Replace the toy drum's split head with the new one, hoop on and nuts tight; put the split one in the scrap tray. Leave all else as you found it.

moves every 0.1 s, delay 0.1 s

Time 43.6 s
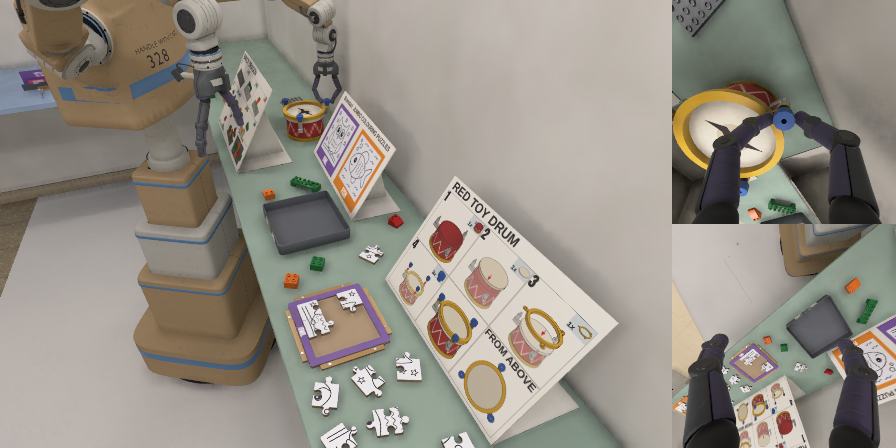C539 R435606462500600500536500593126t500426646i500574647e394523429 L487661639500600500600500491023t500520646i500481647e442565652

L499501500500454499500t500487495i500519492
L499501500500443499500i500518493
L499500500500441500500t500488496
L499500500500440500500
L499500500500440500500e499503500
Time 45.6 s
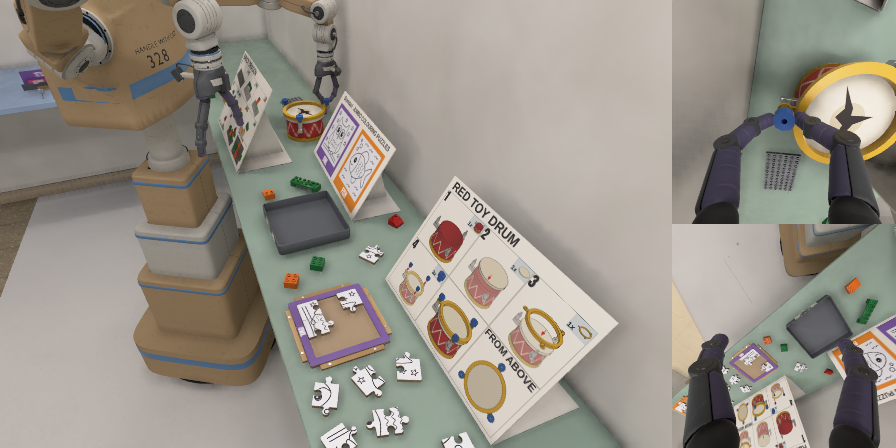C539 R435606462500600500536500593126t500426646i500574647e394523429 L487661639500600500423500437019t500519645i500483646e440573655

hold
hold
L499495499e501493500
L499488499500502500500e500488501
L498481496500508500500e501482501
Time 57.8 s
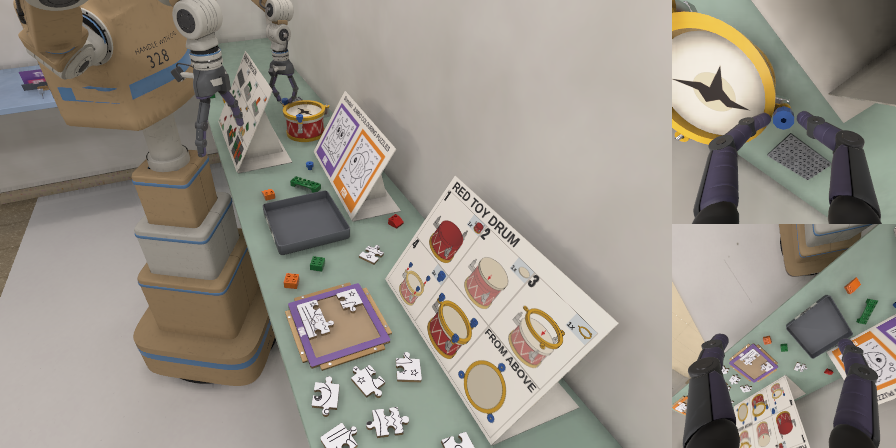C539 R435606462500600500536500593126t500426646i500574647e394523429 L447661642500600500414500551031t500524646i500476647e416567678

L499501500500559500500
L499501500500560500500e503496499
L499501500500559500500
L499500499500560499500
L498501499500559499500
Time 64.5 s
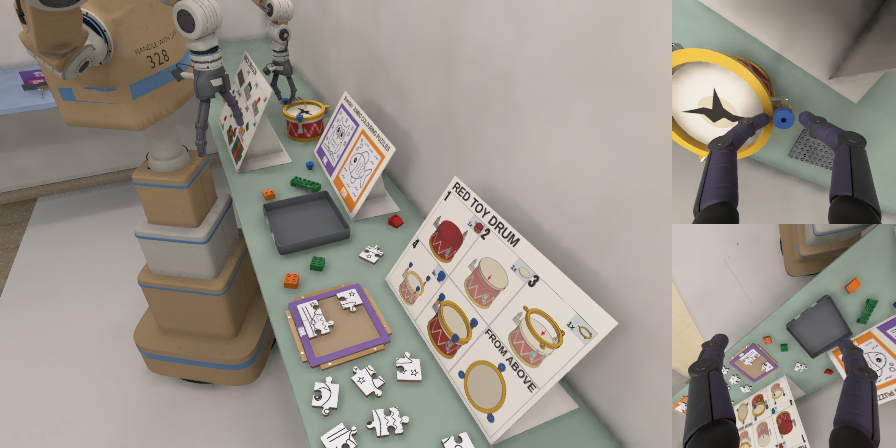C539 R435606462500600500536500593126t500426646i500574647e394523429 L447661643500600500426500568033t500525646i500476647e416567678

L499501499500559500500
L499501500500558500500e501496500
L499500500500559500500
L499500500500559500500
L499501499500559500500
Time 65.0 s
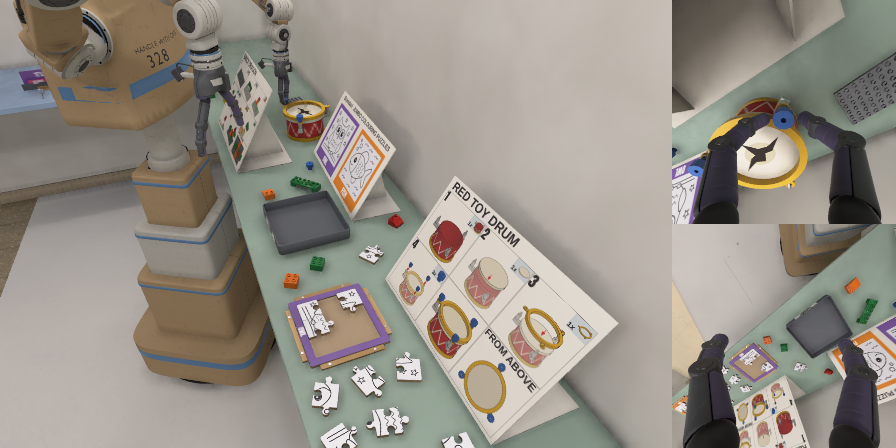C539 R435606462500600500536500593126t500426646i500574647e394523429 L447661643500600500524500597033t500525646i500476647e416567678

L499501500500559500500
L499501500500560500500
L499501500500559499500e501496500
L499501500500559499500
L499500500500558500500
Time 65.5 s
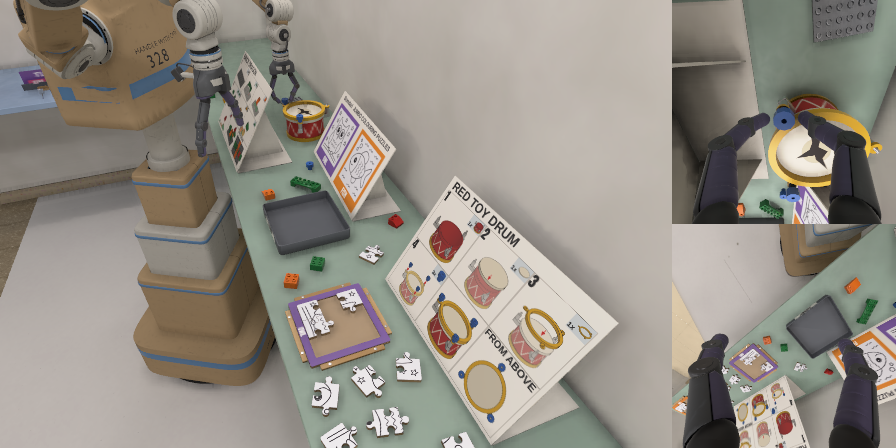C539 R435606462500600500536500593126t500426646i500574647e394523429 L447661643500600500597500526033t500525646i500476647e417566678

L499501500500558500500
L499501499500558500500
L499501499500560500500
L499500500500559500500
L499501500500559500500e501497500
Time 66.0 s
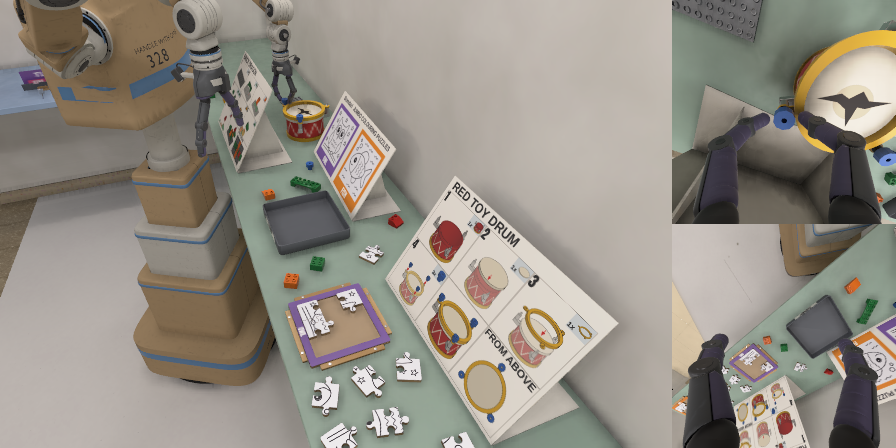C539 R435606462500600500536500593126t500426646i500574647e394523429 L447661643500600500569500428033t500525646i500476647e417566677

L499502500500558500500
L500502499500559499500
L499502500500556500500
L499501500500536500500
L499501500499513500500
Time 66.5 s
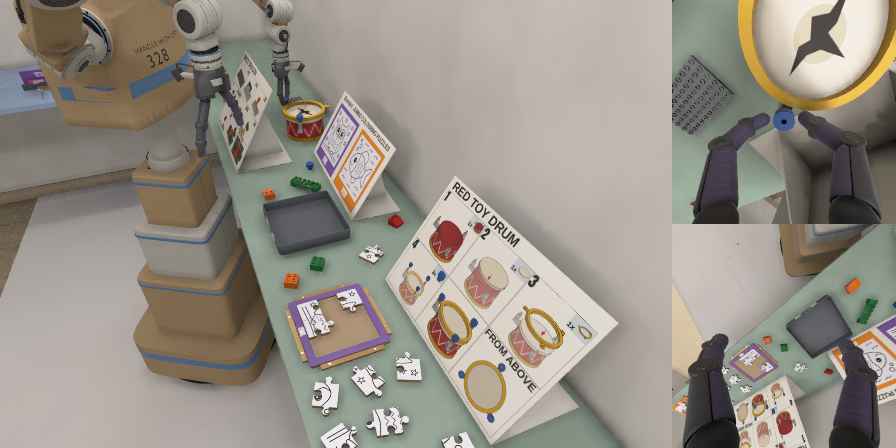C539 R435606462500600500536500593126t500426646i500574647e394523429 L447662643500600500476500403033t500525646i500476647e417566677

hold
L499501500500500500500
Lt500495500i500505500
hold
L499500500500499500500t500495500i500505500
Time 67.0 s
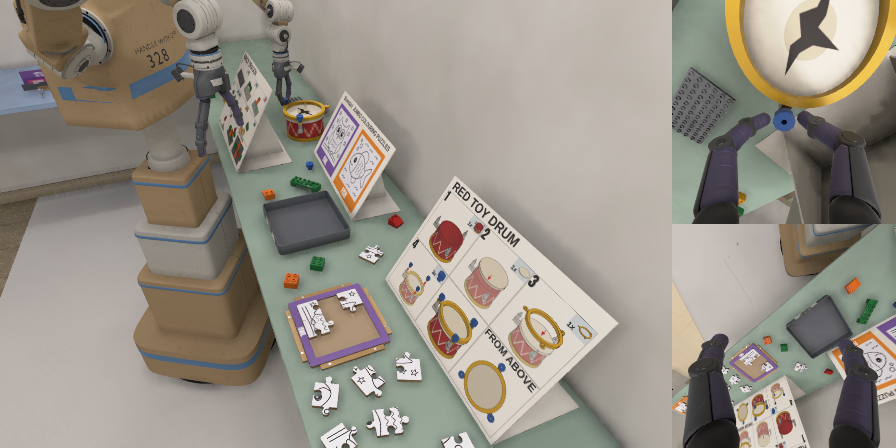C539 R435606462500600500536500593126t500426646i500574647e394523429 L447662643500600500471500404029t500523646i500477647e417566677

Lt500495500i500505500
Lt500498499i500503499
L499501500500499500500t500494497i500509496
L499501500500495500500t500489495i500516493e502497500
L499500500500476500500t500487495i500518493e501497500
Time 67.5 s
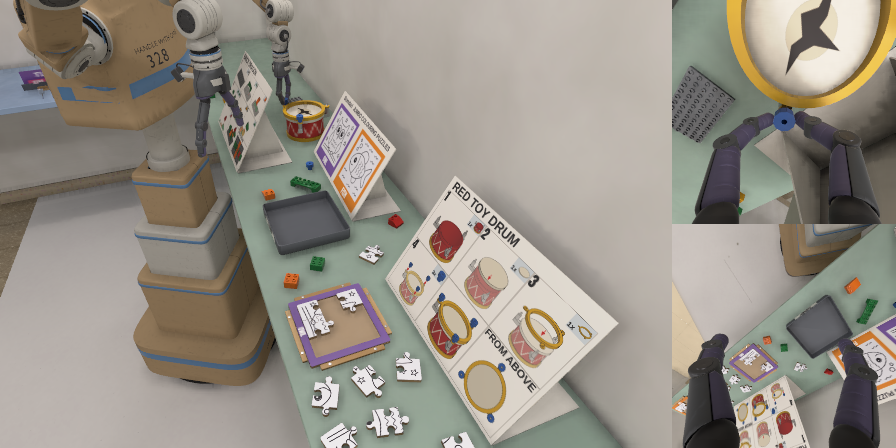C539 R435606462500600500536500593126t500426646i500574647e394523429 L447662643500600500473500404021t500519646i500482646e417566677

L499500500500455500500
L498500500500444500500
L499500499500441500500
L499500499501442500500
L499500500501441500500e501499500
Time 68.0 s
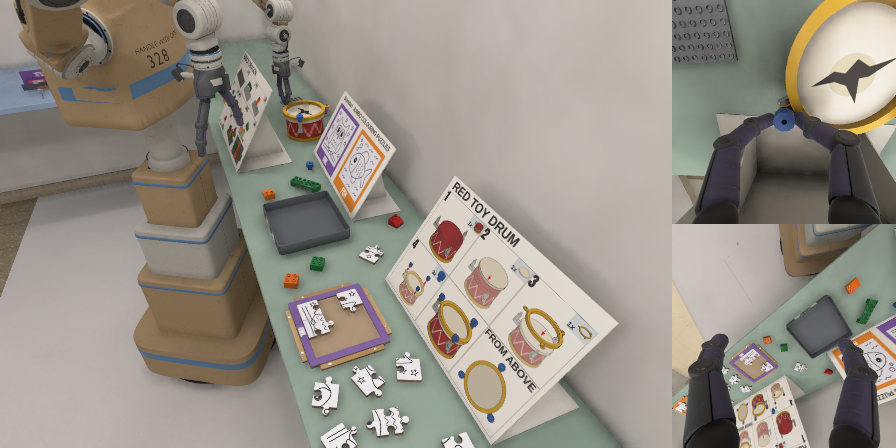C539 R435606462500600500536500593126t500426646i500574647e394523429 L447662643500600500563500422019t500518645i500483646e417566677

L499500500500440500500
L499500500500442499500
L499500500500441500500
L499500500500441500500
L499500500500441500500e501499500
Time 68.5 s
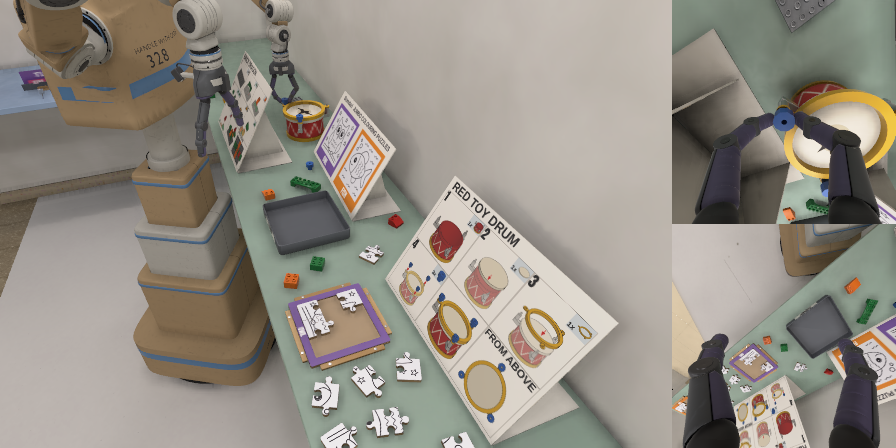C539 R435606462500600500536500593126t500426646i500574647e394523429 L447662643500600500600500507019t500518645i500483646e416567678

L499500500500441500500
L499500499500440500500
L499500499500440500500
L499500500500442500500
L499500500500441500500e501498500
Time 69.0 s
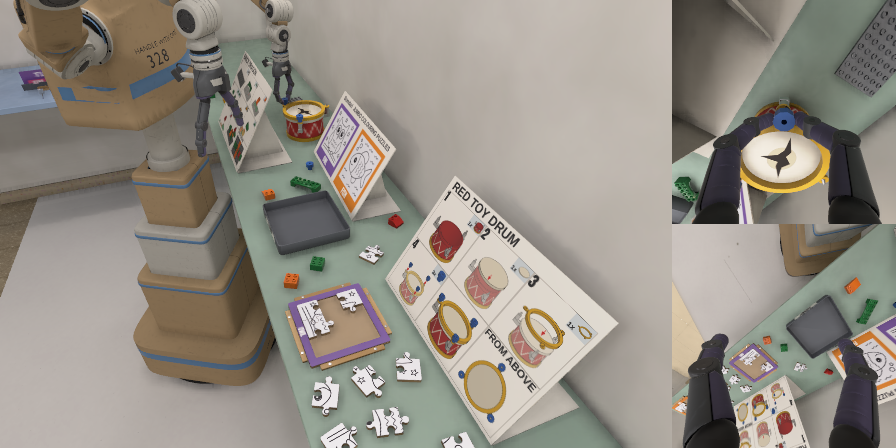C539 R435606462500600500536500593126t500426646i500574647e394523429 L447662643500600500541500591019t500518645i500483646e416567678

L499500500500441500500
L499500500500442500500
L499501500500441500500
L499500500500442500500
L499500499500440500500
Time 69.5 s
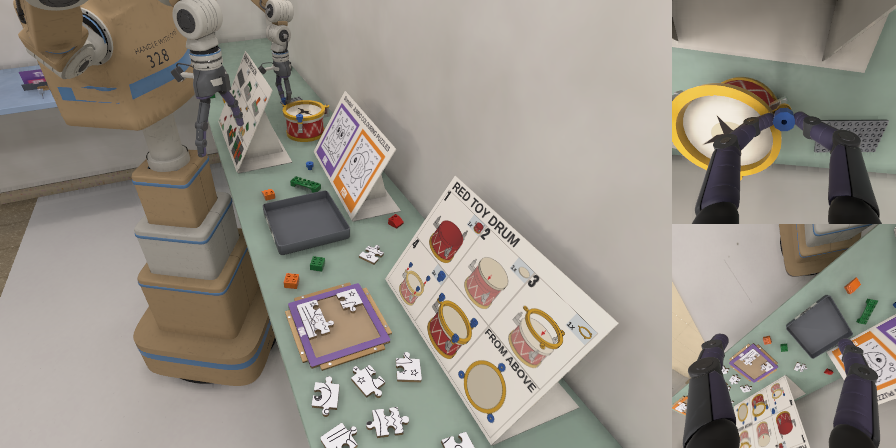C539 R435606462500600500536500593126t500426646i500574647e394523429 L447662643500600500433500574019t500518645i500482646e416568678

L499500499500440500500e500498501
L499500500500441500500
L500500500500445500500
L499500500500464500500
hold
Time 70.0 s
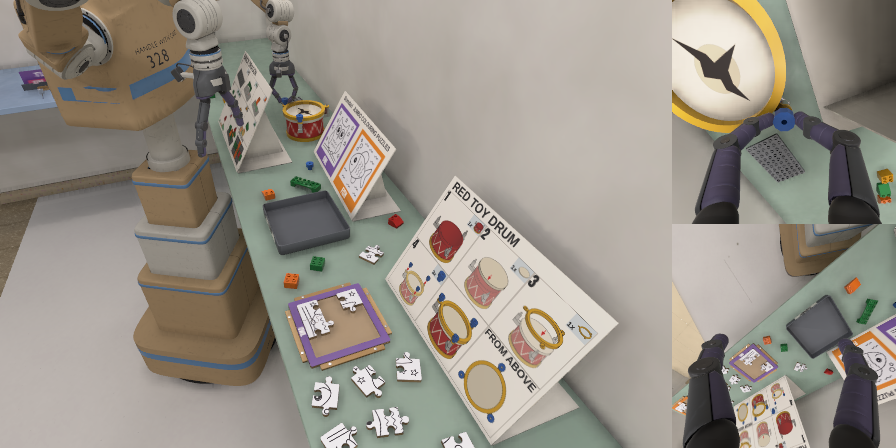C539 R435606462500600500536500593126t500426646i500574647e394523429 L447662643499600500401499489019t500518645i500482646e416568678

L499500500500498499500
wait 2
Lt500491497i500513495
Lt500497499i500505499
L499500499500501500500t500501500i500499500
L499500499500505500500t500503500i500497500
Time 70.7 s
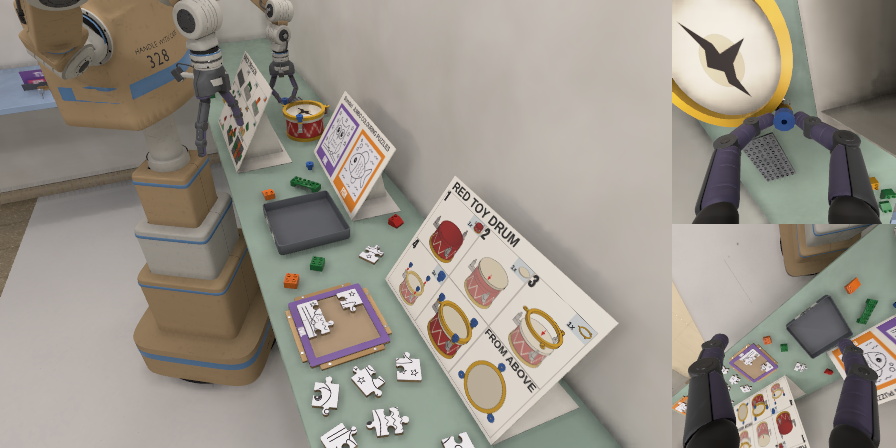C539 R435606462500600500536500593126t500426646i500574647e394523429 L447662643500600500401500488021t500519646i500482646e416568678

L499499499500524500500t500504500i500496500
L499498500500545500500
L499499500500556500500i500497500e501496500
L499501500500558500500t500501500i500498500
L500501500500560500500t500501500i500498500
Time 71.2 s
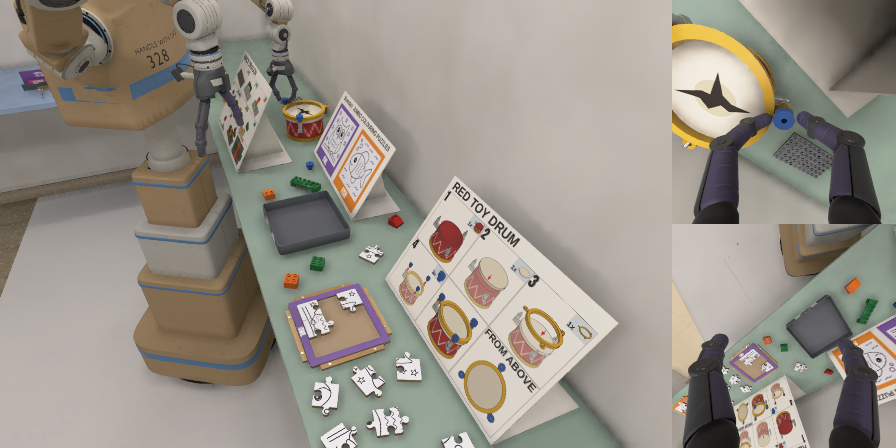C539 R435606462500600500536500593126t500426646i500574647e394523429 L447661643500600500413500550029t500523646i500478646e416568678

L499501500500559500500
L499500500500559500500t500501500
L499500500500558500500i500499500
L499501500500559500500e503495499
L499501500500558499500
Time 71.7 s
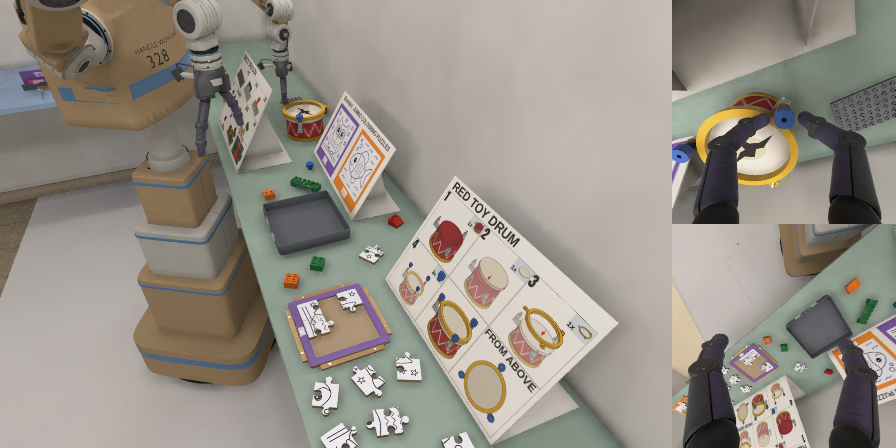C539 R435606462500600500536500593126t500426646i500574647e394523429 L447661643500600500503500600032t500525646i500476646e416568678

L499501500500558499500
L498501500500559500500
L499501500501559500500
L499501499500559500500
L499500499500558500500
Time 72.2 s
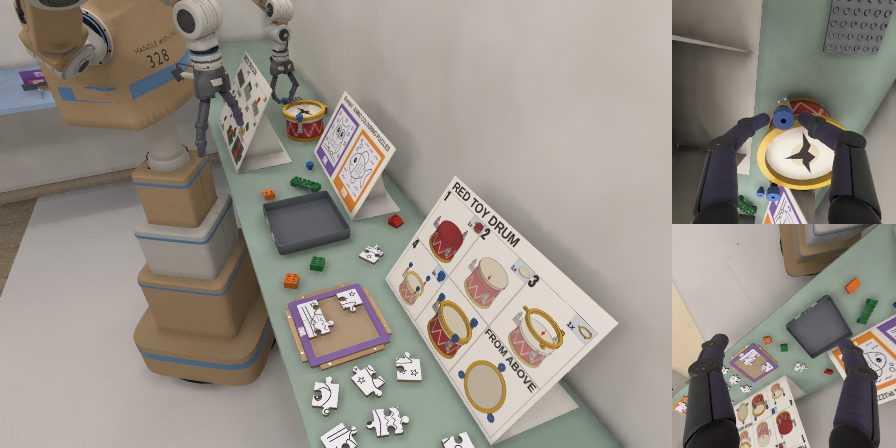C539 R435606462500600500536500593126t500426646i500574647e394523429 L447661643500600500589500546033t500525646i500476646e416567678

L499500500500558499500e501497500
L499501500500558499500
L499501500500559500500
L499501500500559500500
L499501500500558500500
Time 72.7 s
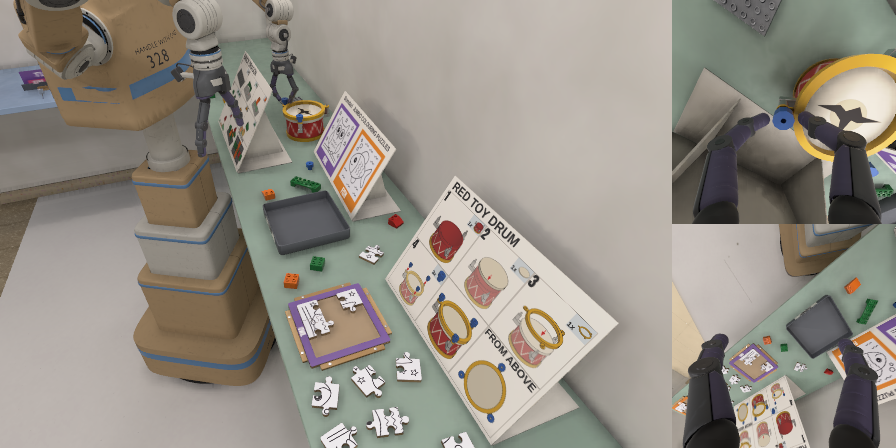C539 R435606462500600500536500593126t500426646i500574647e394523429 L447661643500600500584500445033t500525646i500476646e417566678

L499501500500559500500e501497500
L499501500500558500500
L499502499500558500500
L499502500500554500500
L499502500500536499500
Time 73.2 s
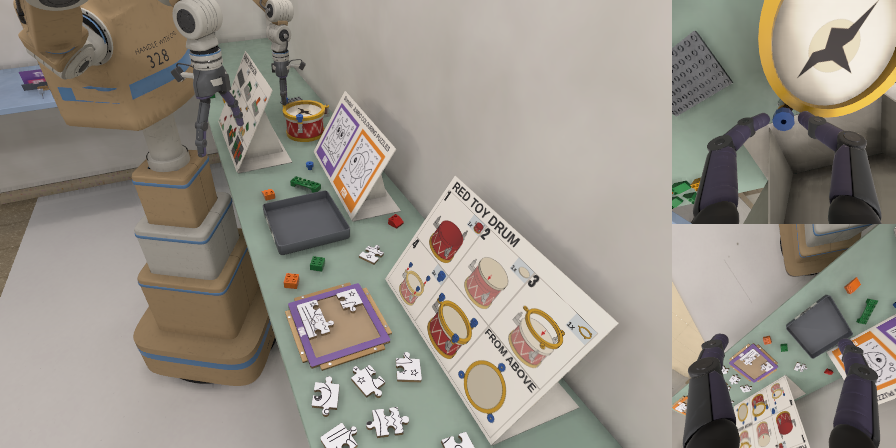C539 R435606462500600500536500593126t500426646i500574647e394523429 L447662642500600500493500400033t500525646i500476646e417566677

L499501500500513500500
hold
hold
Lt500496500i500505500
hold
L498501500500499499500t500496500
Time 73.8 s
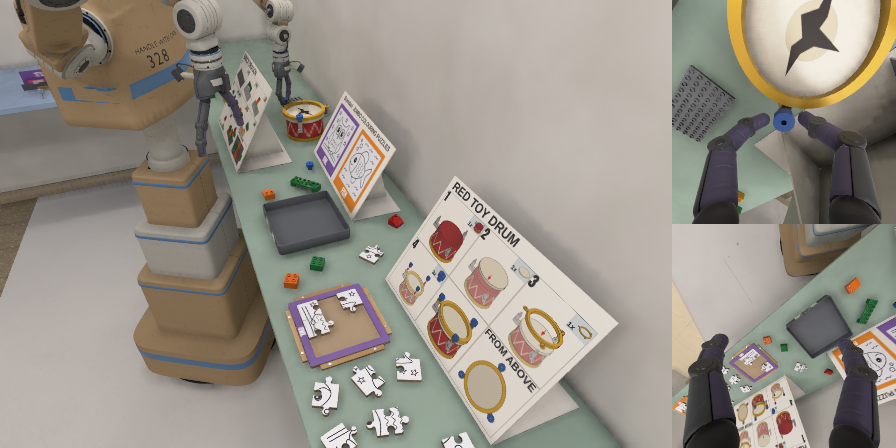C539 R435606462500600500536500593126t500426646i500574647e394523429 L447662643500600500473500404031t500524646i500476646e417566677

Lt500496500i500505500
L499500500500499500500t500496500i500505500
L499500500500495500500t500501500i500501500
L499501500500476500500t500496498i500507497
L499501500500455500500t500491496i500514494e501498500
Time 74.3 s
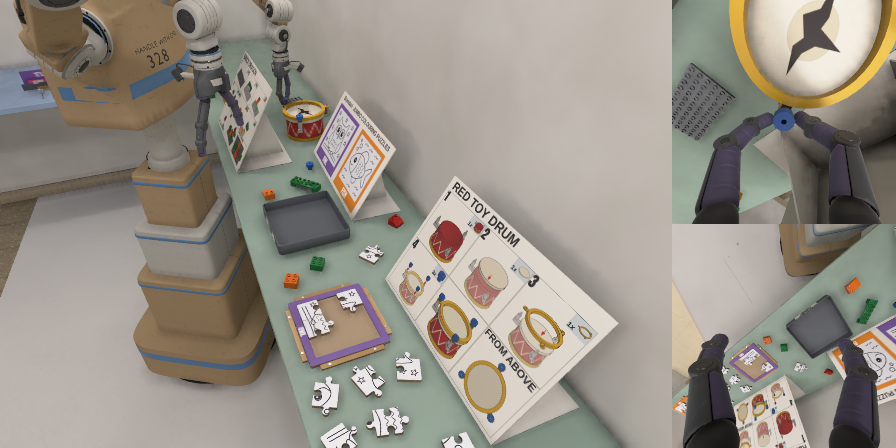C539 R435606462500600500536500593126t500426646i500574647e394523429 L447662643500600500476500403022t500520646i500481647e417566677

L499501500500443500500t500487495i500519492
L499500500500442500500i500517493
L499500500500441500500i500517493
L499500500500441500500
L499500500500442500500
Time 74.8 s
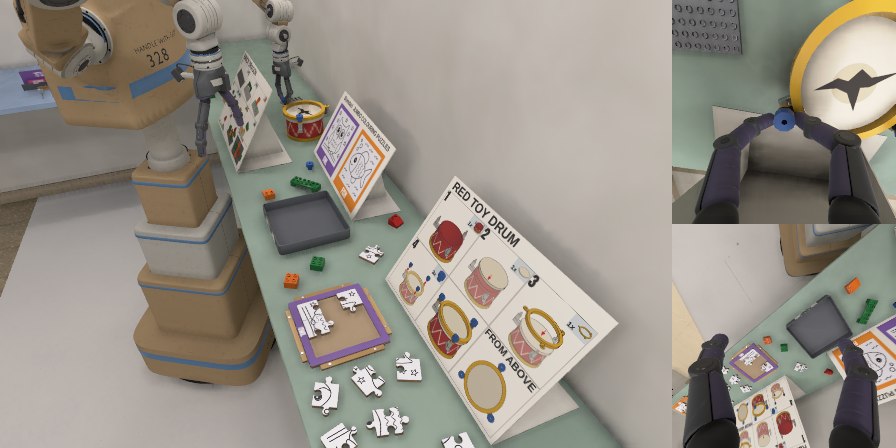C539 R435606462500600500536500593126t500426646i500574647e394523429 L447662643500600500565500424020t500519645i500483646e417566678

L499500500500441500500e501499500
L499500500500441500500
L499500499500441500500
L499500499500440500500
L499500500501441500500
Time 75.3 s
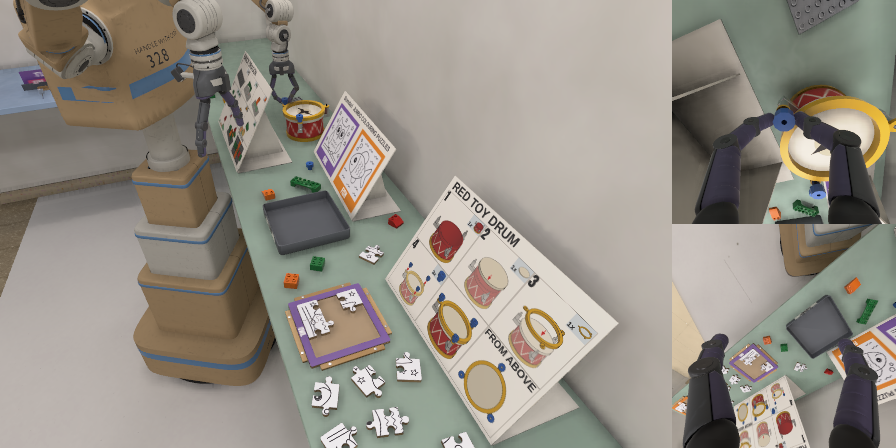C539 R435606462500600500536500593126t500426646i500574647e394523429 L447662643500600500596500529019t500519645i500483646e416567678

L499500500500442500500e501499500
L499500500500441500500
L499500500500440500500
L499500500500442500500
L499500500500442500500
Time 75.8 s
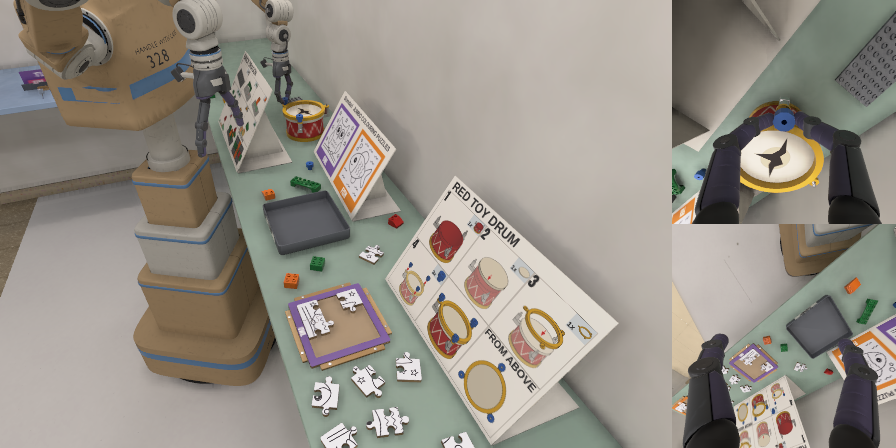C539 R435606462500600500536500593126t500426646i500574647e394523429 L447662643500600500531500595019t500519645i500483646e416567678

L499500500500441500500e501498500
L499500499500441500500
L499500499500442500500
L499500500500440500500
L499500500500440500500
